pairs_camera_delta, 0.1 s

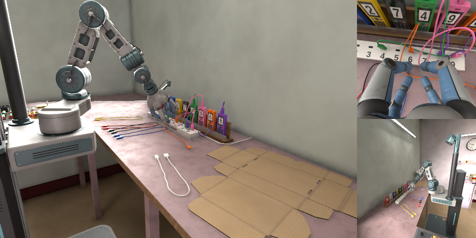R -53 -12 1168, 40 71 58, 0 63 -78, 35, tips 0 -26 157, 25 0 158, 0 29 159, -27 0 158. Base. Camera 416, 1 -95 -30

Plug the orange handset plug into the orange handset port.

position x=+10 y=+2 z=-25 rotation rx=-4.4 ry=-8.1 rz=+2.5 grip=-3 thumb thumb_x=+0 thumb_y=+0 thumb_z=+0 index index_x=+0 index_y=+0 index_z=+0 middle middle_x=+0 middle_y=-3 middle_z=-1 ring ring_x=+1 ring_y=+0 ring_z=+0 | base forward=+0 left=+0 turn_left=+0.0
